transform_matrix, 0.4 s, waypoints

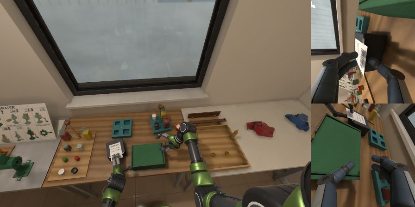R 519 -72 140, 35 74 -57, 82 6 58, 39, tips 0 -29 146, 12 28 146, -12 27 146. L 464 213 78, 92 22 -32, -31 -8 -95, 25, tips 0 21 146, 12 -20 147, -12 -21 147. Base. Camera 111 -8 971, 67 -7 -74, -10 -99 0
right matrix: -0.464 0.815 0.347 0.519 0.667 0.064 0.742 -0.072 0.583 0.576 -0.574 0.140; gripper: 0.039; thumb: 0.000 -0.029 0.146; index: 0.012 0.028 0.146; middle: -0.012 0.027 0.146
left matrix: 0.239 -0.314 0.919 0.464 -0.971 -0.080 0.225 0.213 0.003 -0.946 -0.324 0.078; gripper: 0.025; thumb: 0.000 0.021 0.146; index: 0.012 -0.020 0.147; middle: -0.012 -0.021 0.147
base: 0.000 0.000 0.000

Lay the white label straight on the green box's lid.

right matrix: -0.464 0.815 0.347 0.519 0.668 0.064 0.742 -0.071 0.582 0.576 -0.574 0.140
left matrix: 0.239 -0.321 0.916 0.464 -0.971 -0.071 0.228 0.213 -0.008 -0.944 -0.329 0.078; gripper: 0.010; thumb: 0.000 0.013 0.146; index: 0.012 -0.011 0.147; middle: -0.012 -0.013 0.147
